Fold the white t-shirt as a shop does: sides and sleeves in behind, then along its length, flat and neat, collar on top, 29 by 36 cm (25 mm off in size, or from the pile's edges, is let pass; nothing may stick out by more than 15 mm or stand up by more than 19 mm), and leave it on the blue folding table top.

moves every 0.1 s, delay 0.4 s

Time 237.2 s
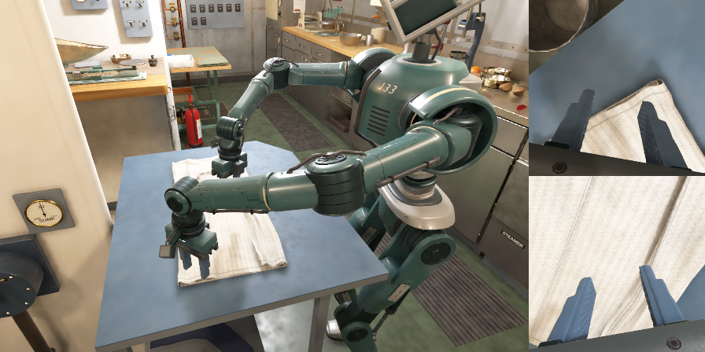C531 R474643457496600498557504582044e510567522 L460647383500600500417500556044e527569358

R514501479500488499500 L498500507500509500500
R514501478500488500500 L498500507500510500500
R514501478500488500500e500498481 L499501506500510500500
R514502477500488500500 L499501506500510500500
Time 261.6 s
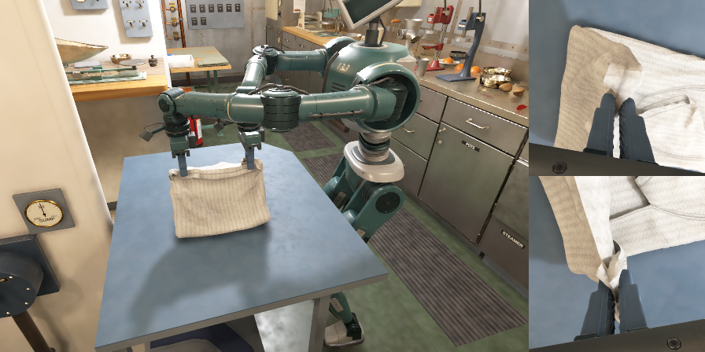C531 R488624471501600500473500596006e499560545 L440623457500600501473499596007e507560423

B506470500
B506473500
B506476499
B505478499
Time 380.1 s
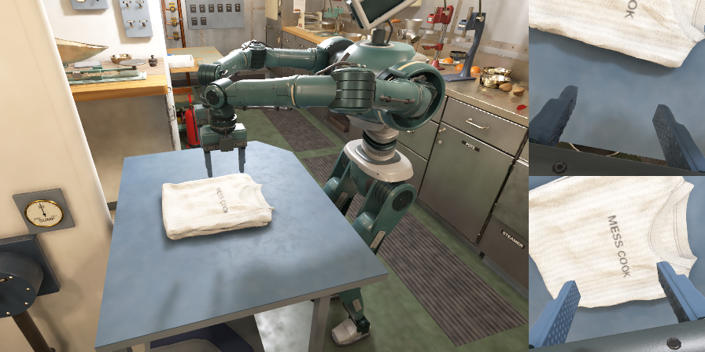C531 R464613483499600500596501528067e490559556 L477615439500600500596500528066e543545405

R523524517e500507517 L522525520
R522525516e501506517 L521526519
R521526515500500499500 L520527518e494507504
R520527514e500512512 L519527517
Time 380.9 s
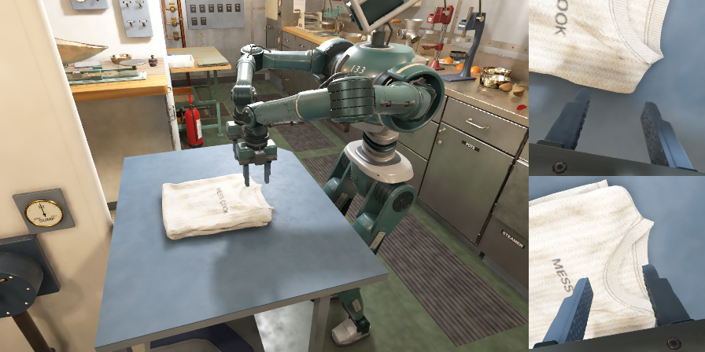C531 R485634499500600500596500528050e489566573 L497636458500600500596500528050e540550405

R510523508 L509524508e496525501
R508519506e501506502 L507519506e505546489
R506516504e501509501 L505516502e511550487
R504511502 L503511499e509533492
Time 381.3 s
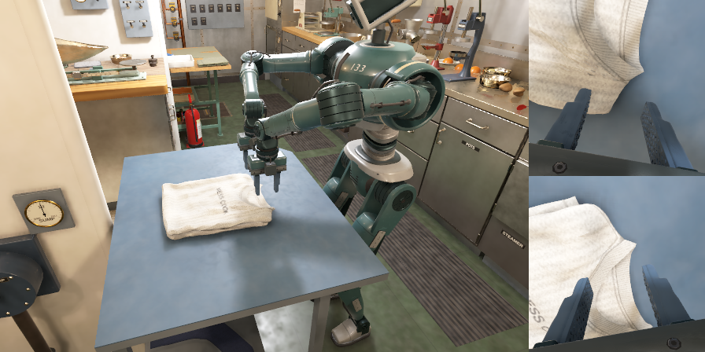C531 R492648505500600500596500528050e490573577 L504650464501600500596499528050e536557408

R501505501 L501505500499499501500e504514497
hold
R500500500 L500500501500500500500
hold
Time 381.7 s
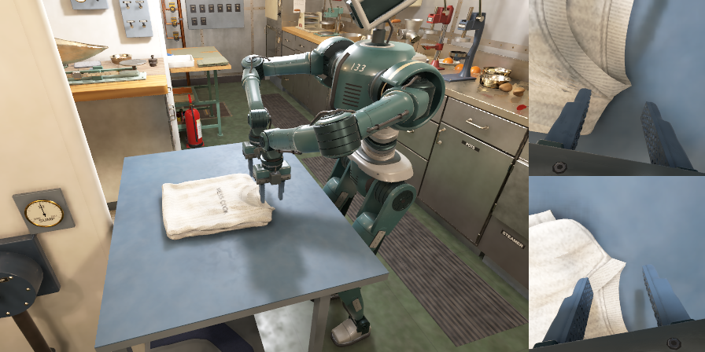C531 R496656507500600500596500528050e490577578 L507658466501600500596499527050e539574405

hold
R500501500
R500502500 L500502500
R500504500 L500504501
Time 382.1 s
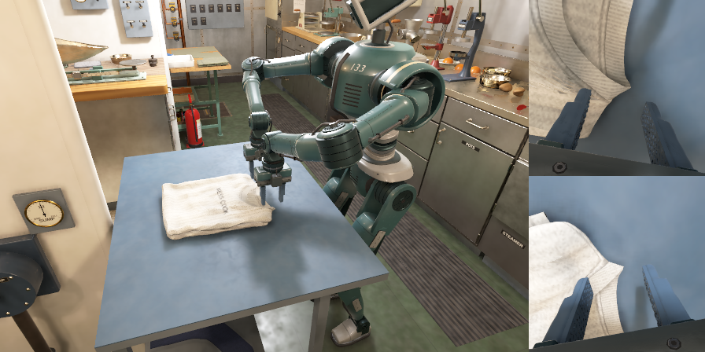C531 R496657507500600500596500528050e490577578 L507658467500600500596500528050e540575405

R500505500 L500505501
R500505500 L500505501
R500505499 L500505501
R500506499 L500506501
R500506499 L500506501
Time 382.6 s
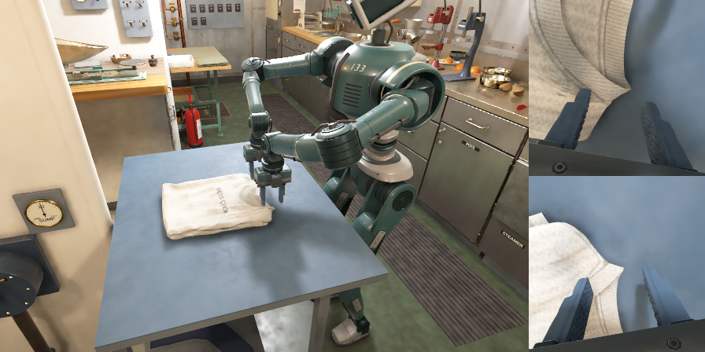C531 R496658507500600500596500528050e490578577 L507660467500600500596500528050e539576405

R500505500 L500505501
R501505500 L500505501
R500506500 L500505501
R500506499 L500505501
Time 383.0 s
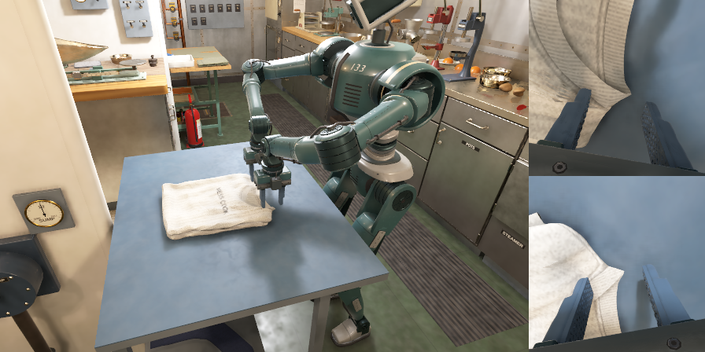C531 R496661507500600500596500528050e490579577 L507662467500600500596500528050e539578406

R500504499 L500505501
R500503500 L500504500501501500500
hold
R500501500
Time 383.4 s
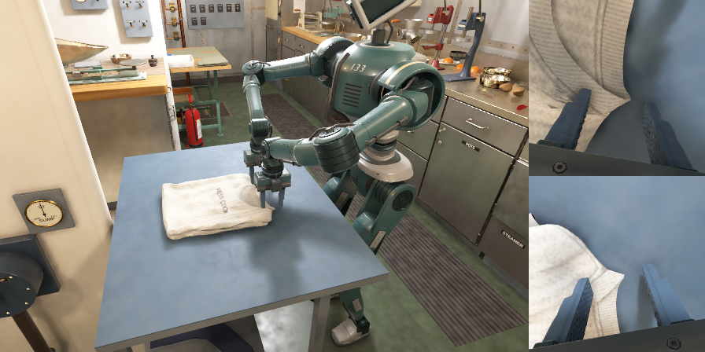C531 R496663507500600500596500528050e491581576 L507665468500600500596500528050e539579407

hold
hold
hold
R500501500 L500501500
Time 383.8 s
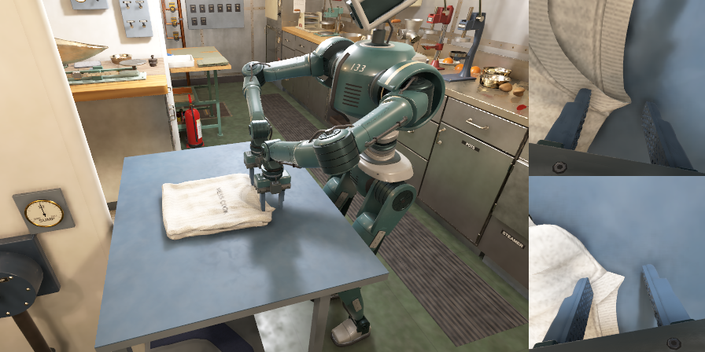C531 R496664507500600500596500528050e491581576 L507666468500600500596500527050e539580406

R500502500 L500502500
R500502500
R500502500 L500502500
R500502500 L500503501
R500502500500500500496 L500503500500500500496
R499502500
R498502500500500500496 L499502500500500500495
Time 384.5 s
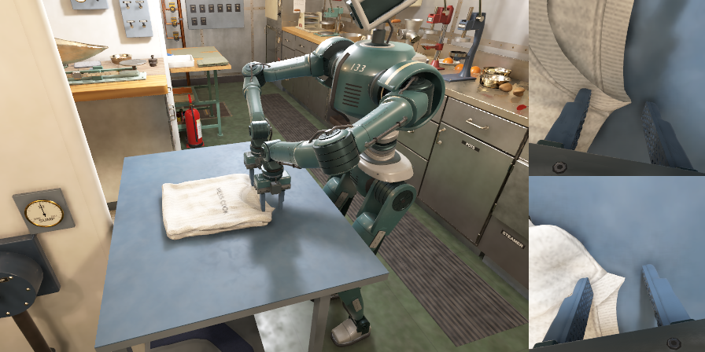C531 R496665507500600500596500528050e491582576 L507666468500600500596500527050e539580406

R498502500 L499502499
R498502500500500500496 L499502499500500499496
R498502499 L498502499
R498502500500500499496 L498502499500500499497
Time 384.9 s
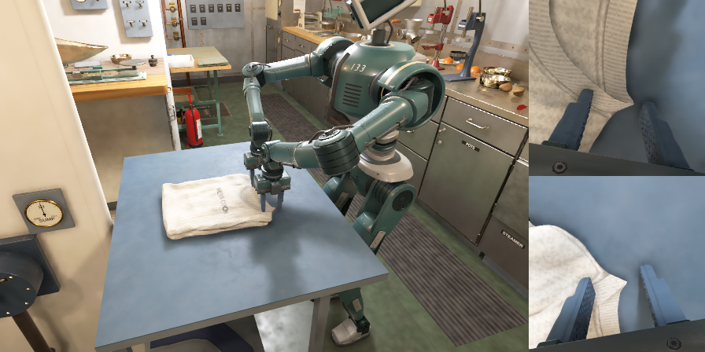C531 R495665507500600500596500528042e491582576 L507666468499600500596500527043e539580407

R498502500 L498502499
R498502500501500499497 L498502499500500500496
R497502500 L497502499
R497502500500500500496 L498502499500500499495
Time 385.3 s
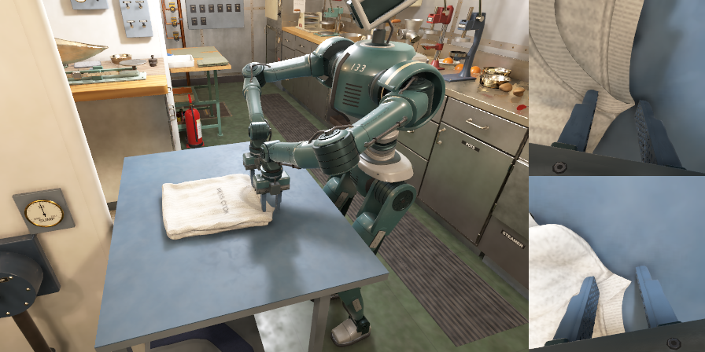C531 R494666506499600500596501528034e491582576 L506666468500600500596500527035e539580407

R497502499 L498502499
R498502500500500500496 L498502499500500499496
R498502500
R498502500500500499496 L498502499500500500496
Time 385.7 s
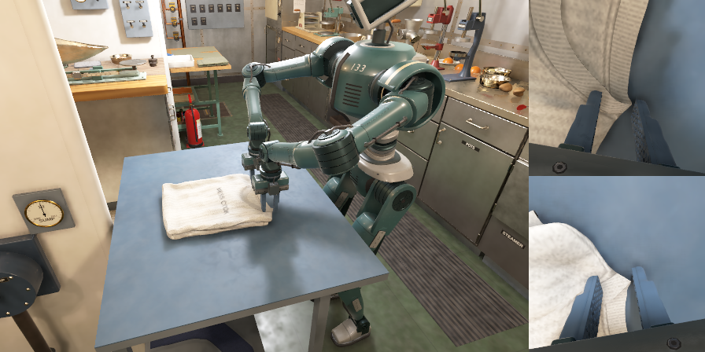C531 R494665506500600500596500528027e491582575 L505667467499600500596501527027e538580407

R497502500 L497502499
R498502500500500500495 L498502499500500499496
R498502499 L498502499
R497502499501500500493 L498503499500500500493
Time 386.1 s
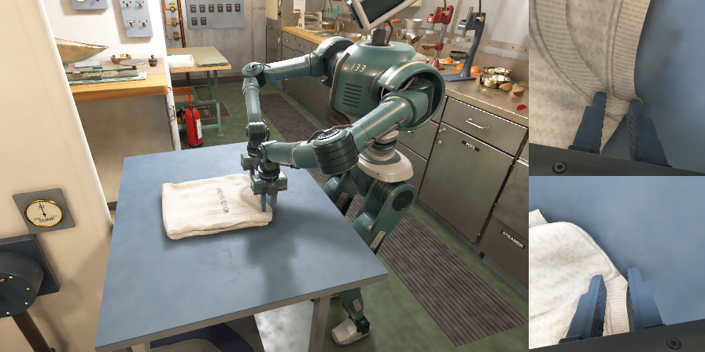C531 R493666506500600500596500528019e491582575 L504667467500600500596500527018e538580407

R495502499501500500493 L496502499500500500493
R496502499 L496502499
R497502500500500499495 L497502499500500499495
hold
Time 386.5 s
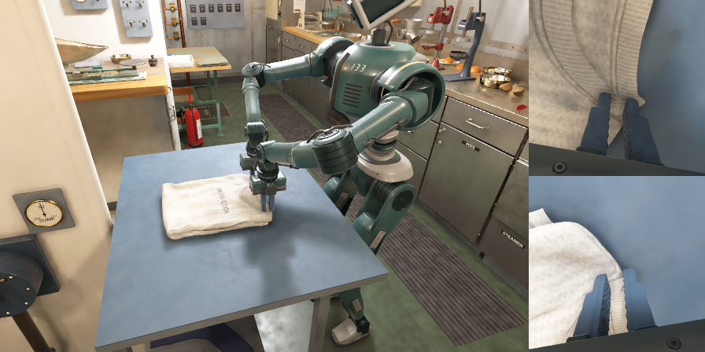C531 R492666505500600500596500527011e491582575 L503667467500600500596500527010e538580407

hold
R500502500
hold
hold
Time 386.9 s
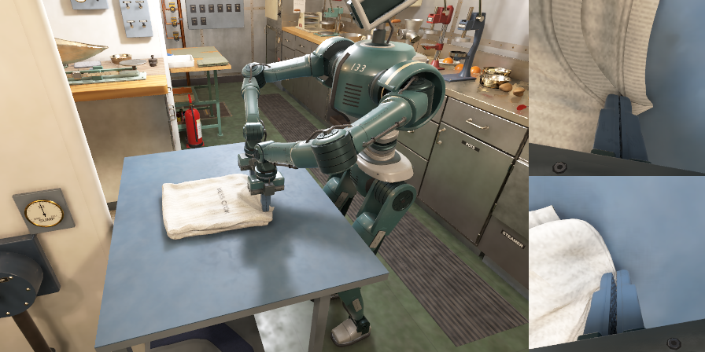C531 R490665505500600500596500527002e491582574 L502667466500600500596500527000e538580408

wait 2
L500500500500499500500
L500498499501499500520
L502497500500500502500
L505497501499500503539
L509498502499500503500e511516492
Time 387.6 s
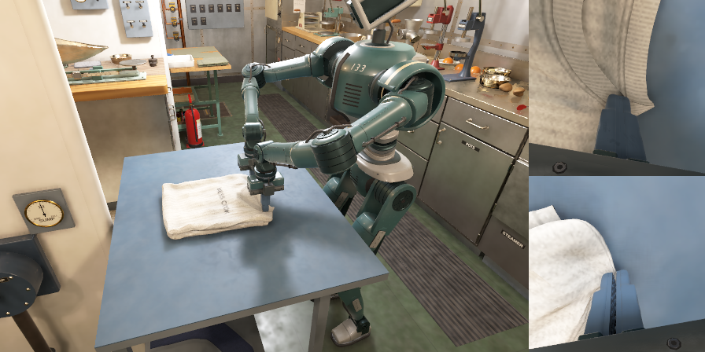C531 R490665505500600500596500527002e491582574 L502666466500600500596500528000e538580408

L510499500499500504529e520534489
L509502498499499503500e520534492
L507502500499499502500e514523496
L505502501499500502500e507512499
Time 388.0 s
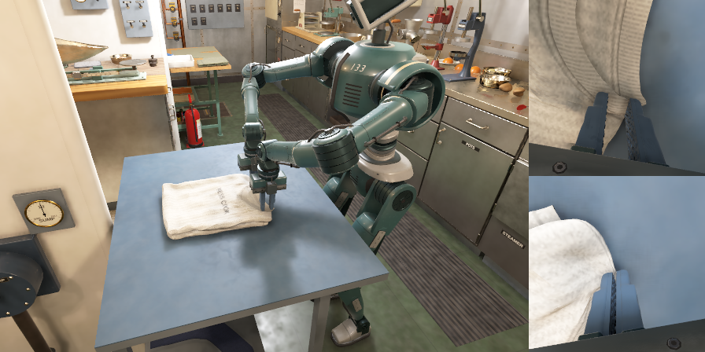C531 R490665505500600500596500527002e491582574 L504665467496600499596504528028e540583406

L502503500
hold
L500502501
hold
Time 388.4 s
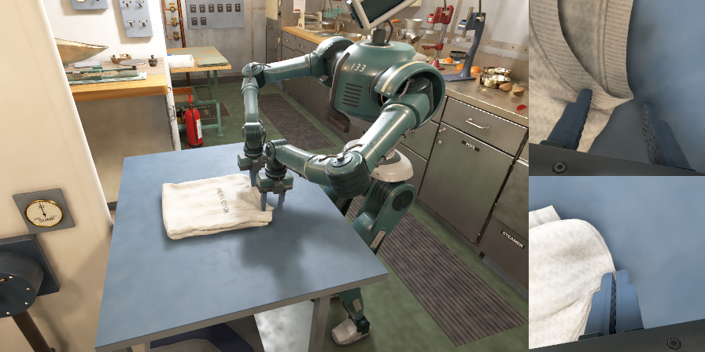C531 R490665505500600500596500527002e491582574 L508666467492600498596508528048e547593404

hold
hold
L500501500
L500502500
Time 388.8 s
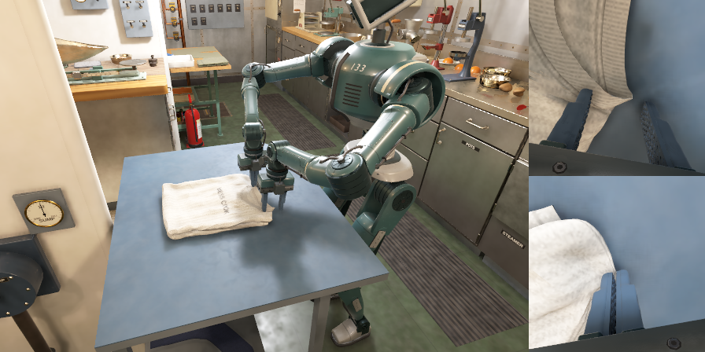C531 R490665505500600501596500527002e491582574 L508666467492600498596508528048e547594404

L500503500
L500503500
L500503499
L500504499
L500503499
hold
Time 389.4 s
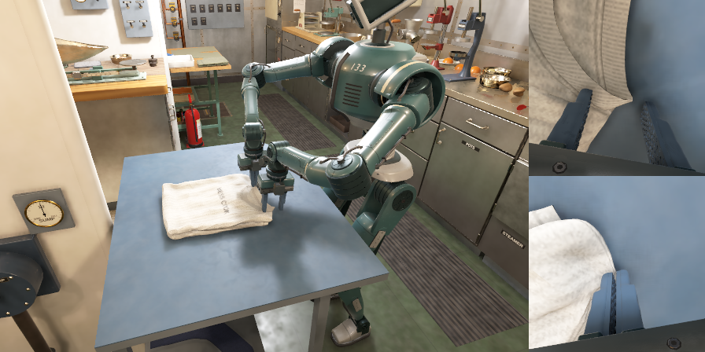C531 R490665505500600501596500527002e491582574 L508667467492600498596508528048e547594404

L499503499500500500496
L498503499
L497503499500500500493
L497502499
L497502499500500500495
L497503499
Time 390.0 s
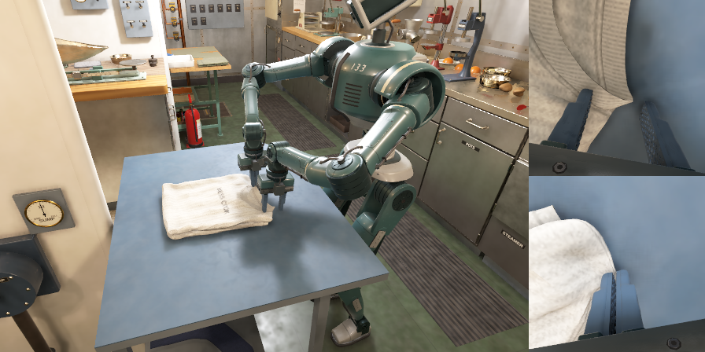C531 R490665505500600500596500527002e491582574 L508667467492600498596508528045e547594404

L498503499500500499497
L498502499
L498503499500500499496
L497503499
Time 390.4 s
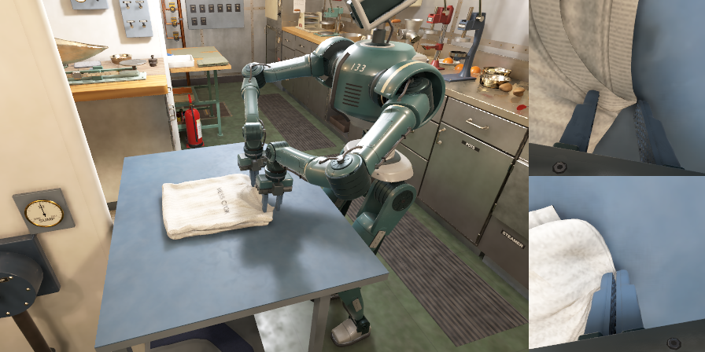C531 R490665505500600500596500527002e491582574 L506667467492600498596509528036e546594404

L498503499501500500495
L498503499
L499503499500500499496
L498503498
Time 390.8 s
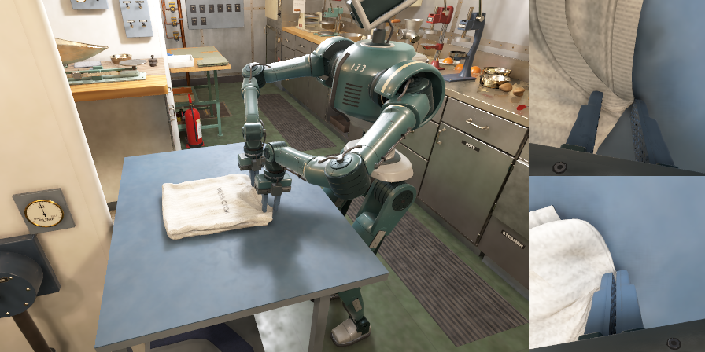C531 R490665505500600500596500527002e491582574 L505667467492600498596508528029e546594404

L498503499500500499496
L497503499
L498503499500500499496
L498503498
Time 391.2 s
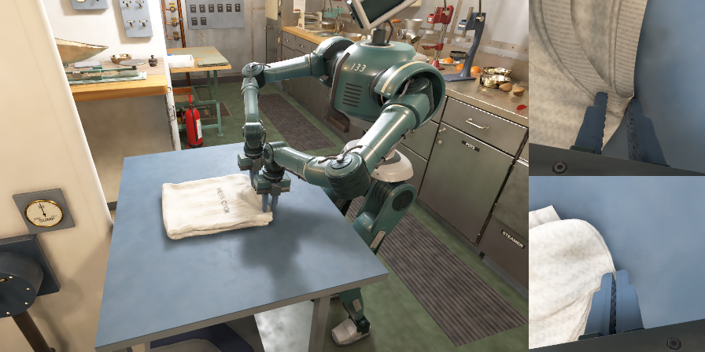C531 R490665505500600500596500527002e491582574 L504667467492600498596508528020e546594404

L498503498500500499494
L496503498500500500494
L497503499
L498503499
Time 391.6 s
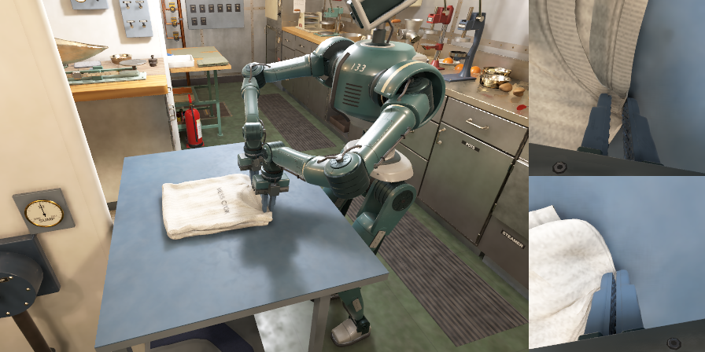C531 R490665505500600500596500527002e491582574 L503667466492600498596508528013e546594405

hold
hold
hold
hold
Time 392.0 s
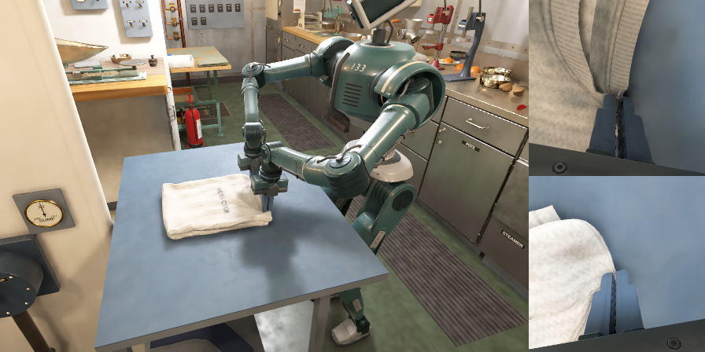C531 R490665505500600500596500527002e491582574 L502667466492600498596508528005e546594405

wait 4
R499501500499500501500 L499502499
R499500500499500503500 L499501499
R499499500499500504500 L499499499499500501495
R499497500499500505500 L498497499499500502500
R498495500498500507500 L498496499499500503500
R498494499498499508500 L498494499499500504500
R497493499498500508500 L497493499499500505500
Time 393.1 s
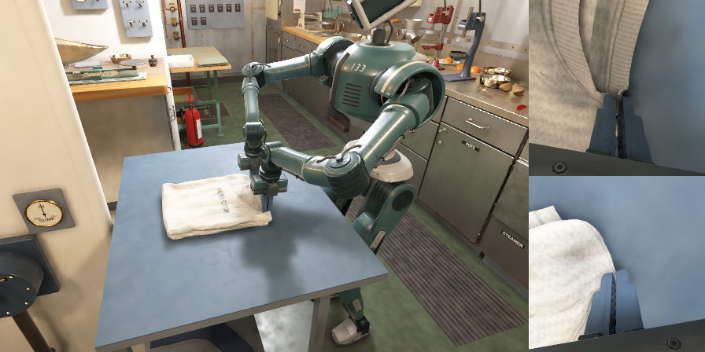C531 R490665505497600499596503527002e491581575 L502667466492600498596509528003e546594405

R496492499498500508500 L496493498498499506500e503502498
R496492499498500508500 L495493499498500506500e506509499
R496493499498500508500 L495493498498500507500e508514500
R494493499498500507500 L495493497497500508500e508513500
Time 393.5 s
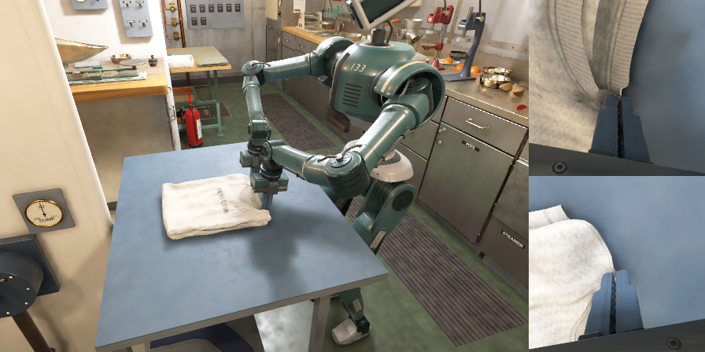C531 R489663505487599496595513528002e490580576 L501664465486599496595514528002e546593404

R493493498498500507500 L494493498497500508500e507511500
R493493498498500507500 L493493499498500507500e505508500
R494494498498500506500 L494493498498499506500e504506500
R495495499498500505500 L496495498499500505500e503504500
